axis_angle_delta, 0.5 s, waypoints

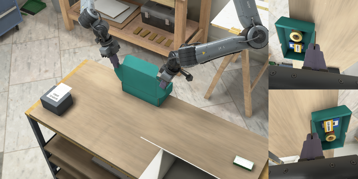R 363 -135 194, 1 34 -94, -100 0 -2, 2. L 354 141 194, 3 -34 -94, 100 5 2, 2. Base. Camera 1332 778 1380, -53 -45 -72, -59 80 -6

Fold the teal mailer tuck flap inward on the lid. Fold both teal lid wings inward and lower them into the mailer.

right position: -0.8 0.1 -0.2; rotation: 0.11 -0.64 -0.76 15.4; gripper: 0.0
left position: -0.9 -0.2 -0.3; rotation: -0.08 -0.63 0.77 16.0; gripper: 0.0
